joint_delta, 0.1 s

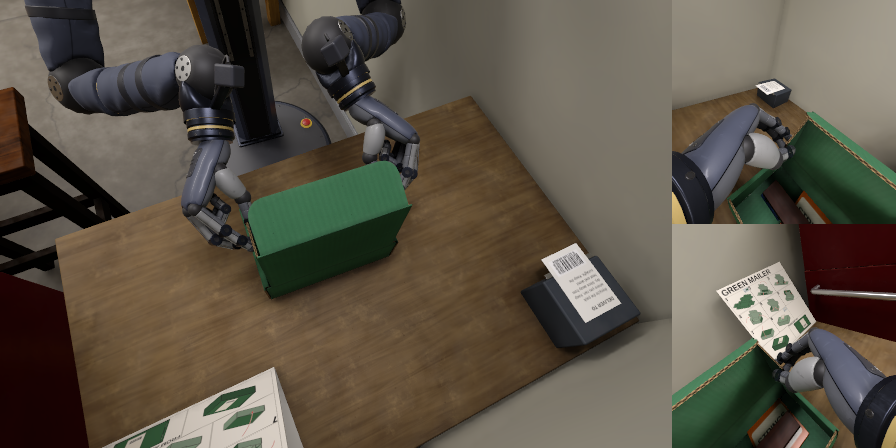R joints 32 16 -41 107 -18 -84 117, 631 -104 170, 70 38 -61, 51 -86 5, 0, tips 18 38 125, 25 56 127, 7 51 124, -10 43 56, -22 41 51. L joints 29 11 -38 107 -25 -86 114, 625 107 169, 72 -32 -61, -44 -90 -4, 1, tips 18 -38 124, 23 -57 126, 6 -52 125, -10 -43 56, -22 -42 51. Torso joints 703. Base. Camera 829 -73 631, -35 18 -92, 35 94 5

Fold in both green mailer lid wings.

R449517476507420572560499t497517494i497486495m500496498r500500500l500500500 L447521472508427578564499t494485494i498511496m500506497r500500500l500500500 B500500500
